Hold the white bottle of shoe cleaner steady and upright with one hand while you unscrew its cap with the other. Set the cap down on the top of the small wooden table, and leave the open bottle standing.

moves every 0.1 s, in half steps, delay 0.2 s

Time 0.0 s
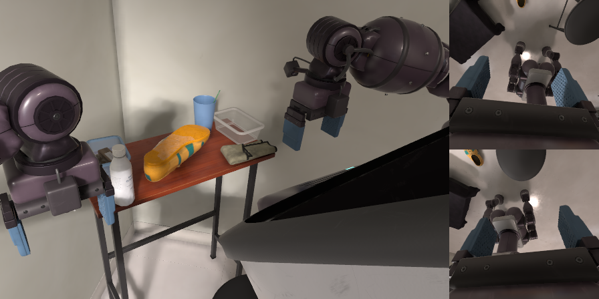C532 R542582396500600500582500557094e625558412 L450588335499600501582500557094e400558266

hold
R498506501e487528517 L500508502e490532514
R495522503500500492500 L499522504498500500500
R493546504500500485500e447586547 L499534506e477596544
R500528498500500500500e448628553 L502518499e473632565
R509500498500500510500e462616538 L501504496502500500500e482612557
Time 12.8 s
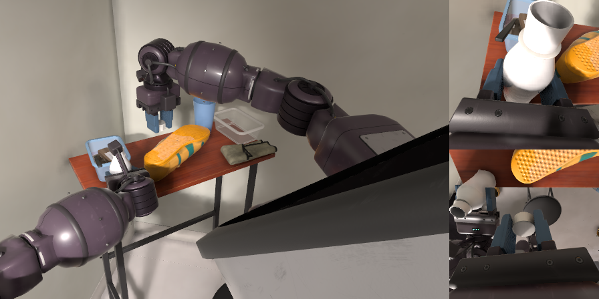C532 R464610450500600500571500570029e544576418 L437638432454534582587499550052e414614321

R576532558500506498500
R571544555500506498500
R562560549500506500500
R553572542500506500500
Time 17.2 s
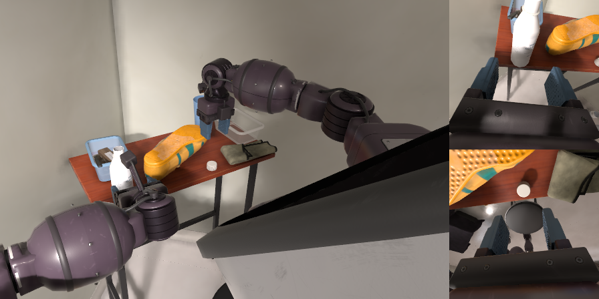C532 R497627474500600500580500560052e569584427 L451628407453534582587499550071e407610313

hold
hold
hold
hold
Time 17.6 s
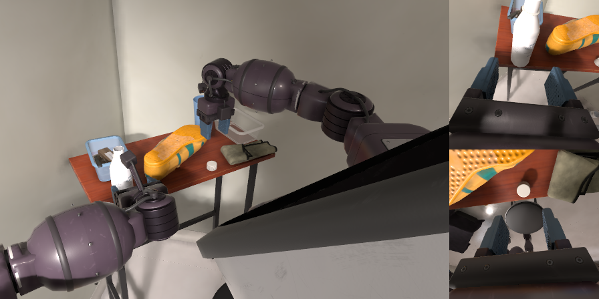C532 R497627474500600500580500560052e569584427 L451628407453534582587499550071e407610313

done
